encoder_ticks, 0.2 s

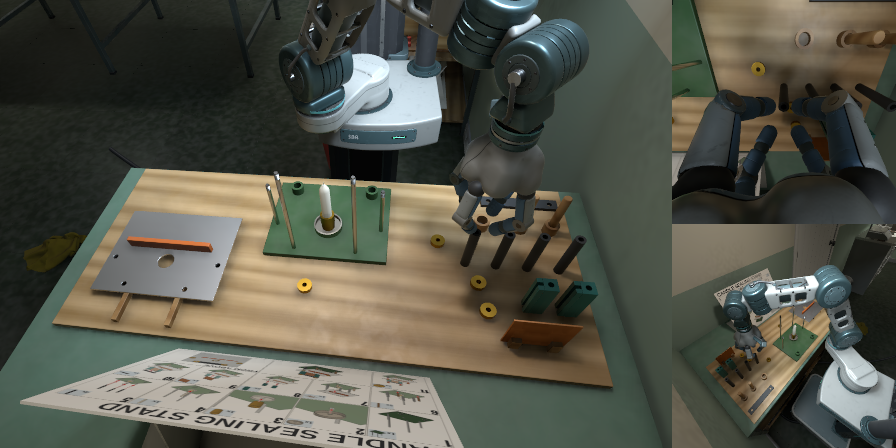R joints 30 -73 25 81 0 74 2, 515 208 1002, 0 0 -100, 75 66 0, 34, tips 0 -27 157, 26 0 157, 0 26 157, -26 0 157. Torso joints 573. Base. Camera 927 31 1500, -61 -9 -78, -7 100 -6
2392,1214,2328,2973,2046,2892,2068,34,0,-27,157,26,0,157,0,26,157,-26,0,157,573,0,0,2048

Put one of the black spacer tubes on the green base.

2432,1170,2363,2972,2046,2859,2072,34,0,-27,157,26,0,157,0,26,157,-26,0,157,574,0,0,2048
